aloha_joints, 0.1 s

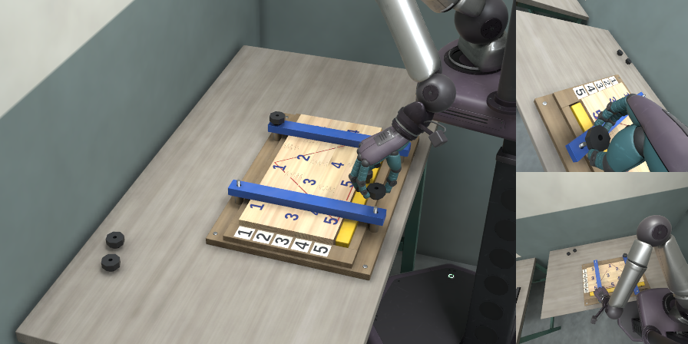R joints -41 52 60 126 73 -66 -49, 127 403 119, 0 0 -100, 77 64 0, 31, tips 15 22 124, 24 69 126, 7 69 125, -10 43 56, -22 42 51. Torso joints 785. Base. Camera -345 1691 1148, 41 -70 -59, -87 -49 -2
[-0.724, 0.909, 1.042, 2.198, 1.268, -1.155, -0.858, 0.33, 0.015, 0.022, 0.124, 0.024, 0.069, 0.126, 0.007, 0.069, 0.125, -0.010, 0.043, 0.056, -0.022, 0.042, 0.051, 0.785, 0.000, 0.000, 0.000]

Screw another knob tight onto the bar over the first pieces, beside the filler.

[-0.758, 0.961, 0.996, 2.193, 1.210, -1.163, -0.811, 0.17, 0.017, 0.041, 0.119, 0.022, 0.059, 0.123, 0.006, 0.060, 0.122, -0.010, 0.043, 0.056, -0.021, 0.041, 0.051, 0.785, 0.000, 0.000, 0.000]
